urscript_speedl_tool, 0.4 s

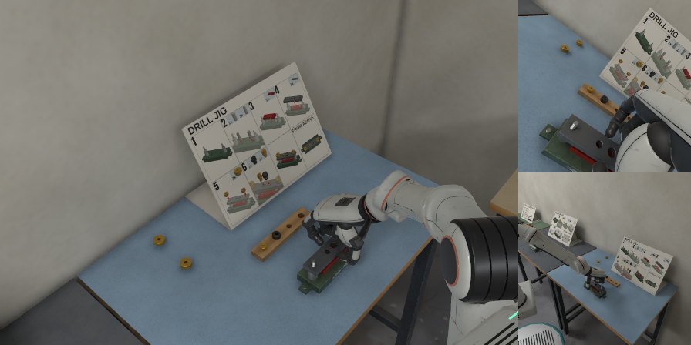R 134 1030 848, -1 100 -1, -73 0 69, 27, tips 24 33 155, 24 99 156, 9 64 90, -14 60 80, -31 59 73. Base. Camera 1082, -3 67 74, 100 4 0

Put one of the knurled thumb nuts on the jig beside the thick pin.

speedl(in_tool([0.012, 0.013, -0.017, 0.00, 0.00, -0.02]), a=5)
rq_move(206)
set_thumb([0.000, 0.006, -0.004])
set_index([0.000, -0.006, 0.000])
set_middle([0.000, -0.003, 0.026])
set_ring([0.000, -0.005, 0.016])
set_little([0.004, -0.010, 0.017])
set_base([0.000, 0.000, 0.000])
